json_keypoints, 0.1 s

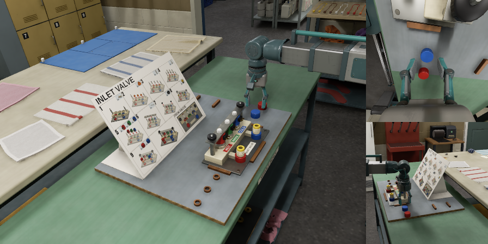R 655 -97 77, 0 0 -100, 99 16 0, 49. Camera 288 939 709, 48 -69 -54, -85 -52 -9
{"arm": {"points": [655.5, -97.0, 196.6, 621.2, -102.7, 76.7, 689.3, -91.6, 76.5]}}

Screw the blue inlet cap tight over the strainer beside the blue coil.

{"arm": {"points": [655.4, -95.7, 195.0, 621.2, -101.5, 75.0, 689.4, -90.6, 74.9]}}
